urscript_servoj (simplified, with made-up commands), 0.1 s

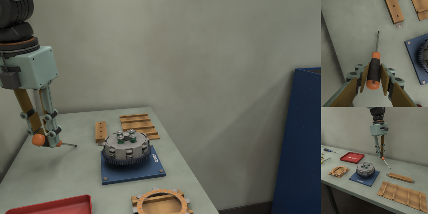R joints -9 56 73 -13 51 95, 985 93 97, 4 -17 -98, -98 -21 0, 31. Torso joints 153. Base. Camera 429 524 395, 42 -85 -32, -90 -44 0
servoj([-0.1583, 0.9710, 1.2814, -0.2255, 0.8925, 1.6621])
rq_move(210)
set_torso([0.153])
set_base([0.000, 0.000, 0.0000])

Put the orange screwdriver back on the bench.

servoj([-0.1356, 1.0013, 1.2827, -0.0957, 0.8530, 1.5594])
rq_move(224)
set_base([0.000, 0.000, 0.0002])
